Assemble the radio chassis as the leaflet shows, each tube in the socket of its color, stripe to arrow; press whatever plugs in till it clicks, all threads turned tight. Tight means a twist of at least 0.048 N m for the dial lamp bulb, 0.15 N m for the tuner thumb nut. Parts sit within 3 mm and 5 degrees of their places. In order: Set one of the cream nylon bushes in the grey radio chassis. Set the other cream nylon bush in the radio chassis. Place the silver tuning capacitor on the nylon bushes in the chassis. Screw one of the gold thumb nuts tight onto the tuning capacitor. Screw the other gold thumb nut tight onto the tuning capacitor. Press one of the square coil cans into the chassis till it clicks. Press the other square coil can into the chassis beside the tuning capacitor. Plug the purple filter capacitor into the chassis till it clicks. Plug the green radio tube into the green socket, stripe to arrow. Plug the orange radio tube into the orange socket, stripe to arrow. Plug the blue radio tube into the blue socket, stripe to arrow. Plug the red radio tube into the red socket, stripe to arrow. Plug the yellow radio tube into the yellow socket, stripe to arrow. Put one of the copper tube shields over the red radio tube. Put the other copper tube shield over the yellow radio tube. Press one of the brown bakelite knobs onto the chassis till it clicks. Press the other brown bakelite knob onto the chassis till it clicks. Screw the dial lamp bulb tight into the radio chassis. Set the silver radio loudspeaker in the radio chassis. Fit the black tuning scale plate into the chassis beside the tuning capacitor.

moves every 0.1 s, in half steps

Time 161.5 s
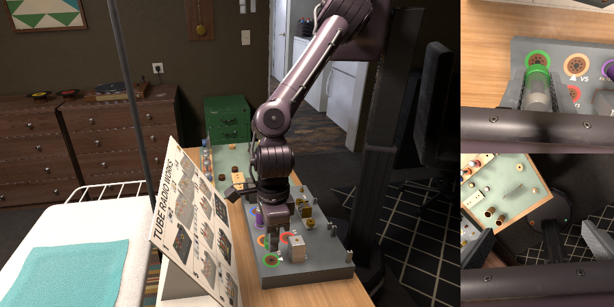C527 R515510559500600500538500593110e586445594 L515626375500600500490500599030e559509423

L505510504
hold
L505498504
hold
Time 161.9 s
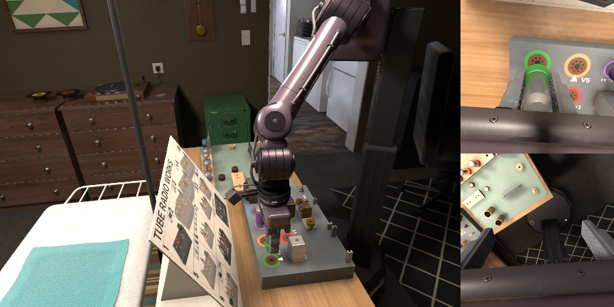C527 R515509559500600500538500593110e586445594 L516626376500600500490500599030e558510424

hold
L501512502500498500500
L502528503500496500500
L502530503
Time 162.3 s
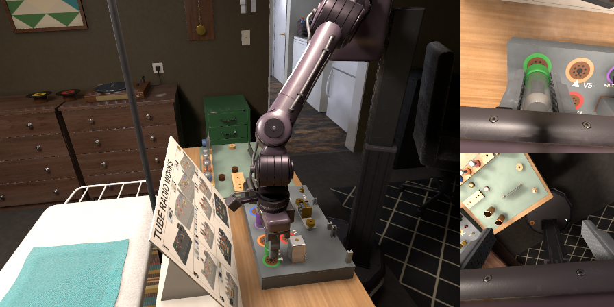C527 R515509559500600500538500593110e586445594 L516630376500600500488500599030e556512425

L503524500
L502516503
L505508504
L502502503
